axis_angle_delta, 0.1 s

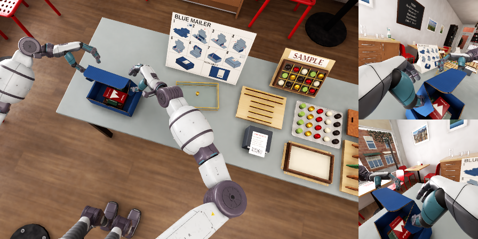R 777 -3 989, -13 71 -69, 93 33 17, 53, tips 20 21 154, 30 94 154, 6 95 154. L 796 218 988, -20 -70 -69, -89 42 -18, 52, tips 20 -22 153, 30 -94 155, 6 -94 155. Base. Camera 375 -328 1936, 29 6 -96, 29 -96 2

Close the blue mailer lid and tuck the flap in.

right position: -1.9 0.2 -1.0; rotation: 0.30 -0.95 0.11 4.5; gripper: 5.2; thumb: 0.1 0.1 0.0; middle: 0.0 0.0 0.0
left position: -1.9 0.0 -1.0; rotation: -0.42 -0.91 -0.05 4.6; gripper: 5.2; thumb: 0.2 -0.1 0.0; middle: 0.0 0.1 0.0
base: 0.0 0.0 0.0
